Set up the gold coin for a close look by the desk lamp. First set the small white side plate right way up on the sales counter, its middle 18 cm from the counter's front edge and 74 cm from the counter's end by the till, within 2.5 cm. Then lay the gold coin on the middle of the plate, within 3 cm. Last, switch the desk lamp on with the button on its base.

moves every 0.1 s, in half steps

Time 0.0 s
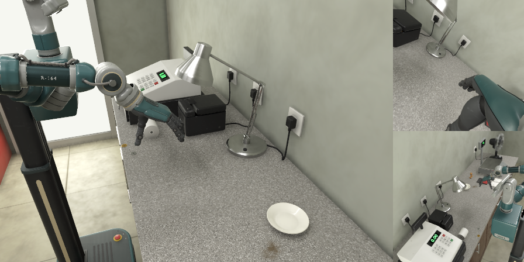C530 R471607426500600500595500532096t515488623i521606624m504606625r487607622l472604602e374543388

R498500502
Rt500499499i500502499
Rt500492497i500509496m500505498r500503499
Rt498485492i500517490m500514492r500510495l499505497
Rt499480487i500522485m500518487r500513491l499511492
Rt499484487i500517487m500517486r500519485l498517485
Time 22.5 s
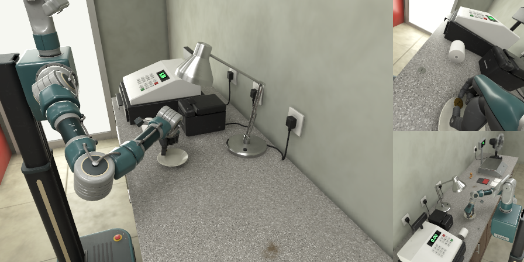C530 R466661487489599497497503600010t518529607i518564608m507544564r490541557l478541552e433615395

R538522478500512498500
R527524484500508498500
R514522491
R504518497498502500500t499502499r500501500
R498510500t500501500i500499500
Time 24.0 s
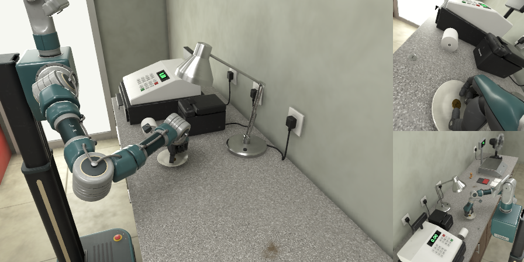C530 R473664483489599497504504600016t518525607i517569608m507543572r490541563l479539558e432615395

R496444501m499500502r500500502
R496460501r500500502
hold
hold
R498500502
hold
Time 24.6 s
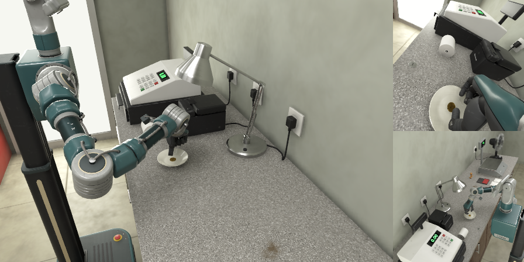C530 R473657483489599497504504600016t518525607i517570608m506543574r490541565l479540559e433612394

Rt513505502i500507503m500501506r500499501
Rt535524500i500531509m499511531r500497515l500499506
Rt546543489i502554502m498553550r497523547l497507529
Rt535556475i508560486m498596528r493575548l487541544
Rt506556467i508536485m500595493r493604511l480576522
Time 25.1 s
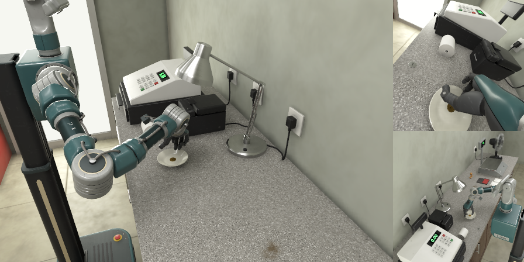C530 R473657483489599497504504600030t567565599i519624611m504596627r487565615l475548592e433612395

Rt490539474i507514490m501557476l482570498
Rt492518485i504506494m501512491r500525487l495537486
Rt495502499i499494506m500492506r500502499l501512491
Rt496486511i491462524m499454521r501480512l502498502
Rt487471515i490430527m500413501r503431511l506462514
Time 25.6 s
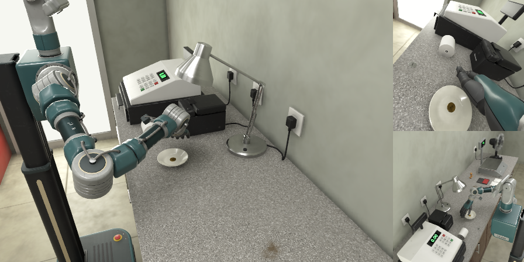C530 R473657483489599497504504600017t558598578i522628612m504633617r483633608l460618591e433612395

Rt477459509i495420513m502411463r506407477l514427496
Rt469457496i500448501m502446454r506430453l516433468
Ri502472495r503473454l504463458
Rt486483497i501493498l505492473
Rt494495498m500498496r500500493l503500491
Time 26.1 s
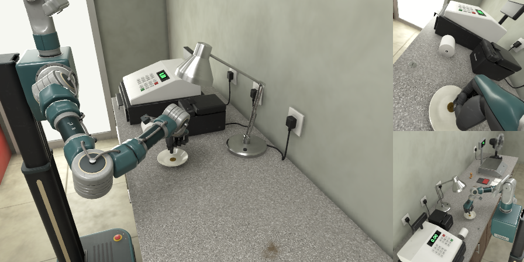C530 R473657483489599497504504600000t524546582i517549625m506544580r490540568l476539563e433612394

R502498502502502500500t497499499i500499500m501500495l501500497
R529498504506508499500t498499498r500500499
R559498508508516498500
R580496512512522498500m500500499
R593494514513524495500
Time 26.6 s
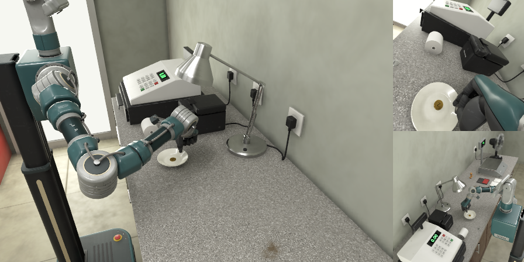C530 R485656484490599504514498599000t521544580i517547624m507544575r490540566l477539560e435616398

R595494514513524493500
R595494514513524493500
R594494512513524493500
R594496512513524493500
R595496514513524493500
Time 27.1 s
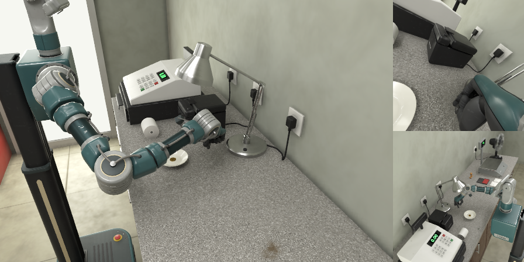C530 R512655488497598518535484592000t521544580i517547624m506543574r490540566l477539560e443622408

R595496514513524491500
R593498514512524489500
R588500513510524490500
R578500511509520492500
R565502509507518493500e524500536
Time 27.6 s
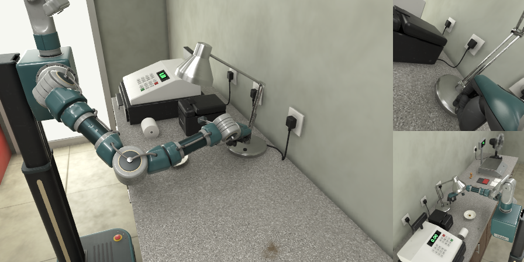C530 R537655491508596528552472581000t521544580i517547624m506543574r490540566l477539560e450625420

R551502508505514493500
R536500507505510493500
R519498504503506495500
hold
hold
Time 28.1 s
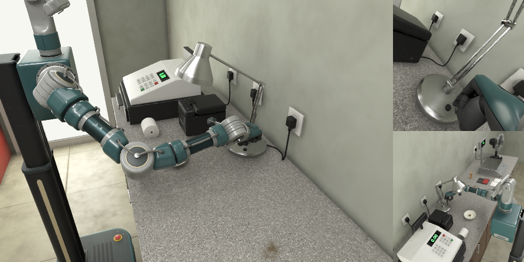C530 R546656493514594530557468575000t521544580i517547624m506543574r490540566l477539560e453625425

hold
hold
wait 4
R496500503
R495504503
R495508505
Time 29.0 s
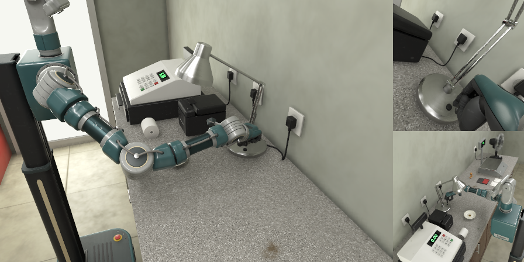C530 R546656493514594530557467575000t521544580i517547624m506543574r490540566l477539560e453625425

R495508505
R495508507
R493508507
R495508505
R496510503
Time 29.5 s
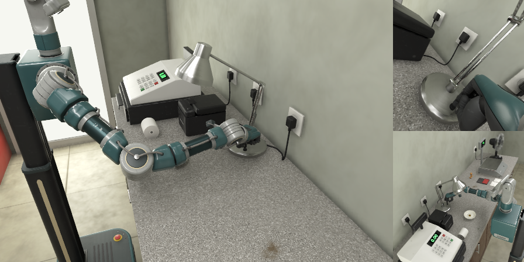C530 R546659494514594530557467575000t521544580i517547624m506543574r490540566l477539560e453627426

R496510501
R496510501
R496510501
R496510501
R498514500
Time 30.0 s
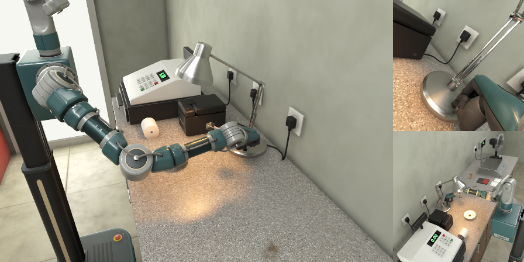C530 R545661494515594531557467575000t521544580i517547624m506543574r490540566l477539560e452628426

R498498502
hold
Ri500502501
R496500501
hold
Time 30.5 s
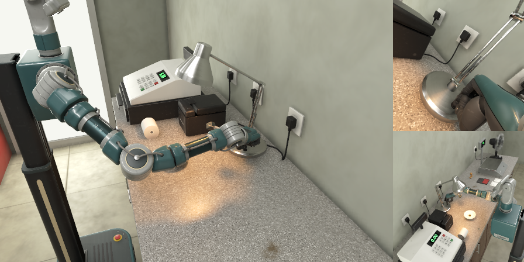C530 R546661494514594530557467575000t521544580i517548625m506543574r490540566l477539560e452628426

hold
R486472493
R473446479
R457438460
R442446444i500499500
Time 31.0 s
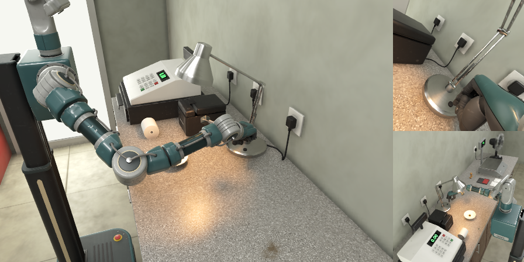C530 R539651488515594530557467575000t521544580i517549625m506543574r490540566l477539560e449625418

R436456433
R435468430
R437478429
R439482433e443458428
R447486441
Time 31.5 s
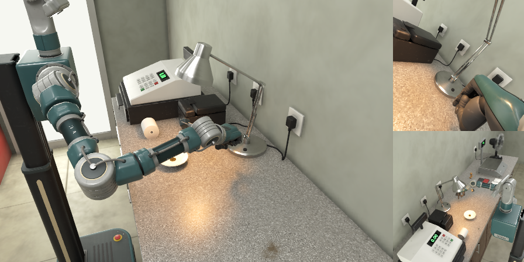C530 R522644469515594530557467575000t521544580i518547624m506543574r490540566l477539560e434617397

R458490453
R477496476
hold
hold
R498498500
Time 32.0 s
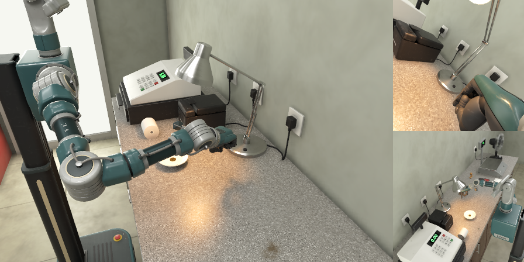C530 R519644464514594530557467575000t521544580i518547624m506543574r490540566l477539560e428611391

hold
R496498501t500501507i499509503m500500504r500500501
Rt498493527i499528505m499501520r500499513l501498505
Rt496470542i500545503m498522542r499507537l501501526
Rt495447534i503545498m498555544r498544552l497525546
